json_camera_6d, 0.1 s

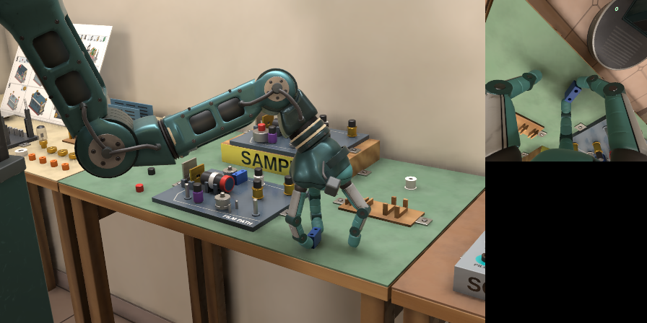R 127 117 989, 6 94 35, -90 -10 42, 57, tips 0 -52 152, 25 14 153, -25 14 153. Base. Camera 480, -6 -94 -35
{"arm": {"position": [0.127, 0.117, 0.989], "rotation": [-0.429, 0.338, -0.838, -0.901, -0.096, 0.423], "gripper": 0.057, "thumb": [0.000, -0.052, 0.152], "index": [0.025, 0.014, 0.153], "middle": [-0.025, 0.014, 0.153]}, "base": [0.000, 0.000, 0.000]}

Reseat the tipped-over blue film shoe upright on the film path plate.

{"arm": {"position": [0.128, 0.117, 0.989], "rotation": [-0.429, 0.338, -0.838, -0.901, -0.096, 0.423], "gripper": 0.051, "thumb": [0.000, -0.052, 0.152], "index": [0.020, 0.012, 0.152], "middle": [-0.021, 0.012, 0.152]}, "base": [0.000, 0.000, 0.000]}
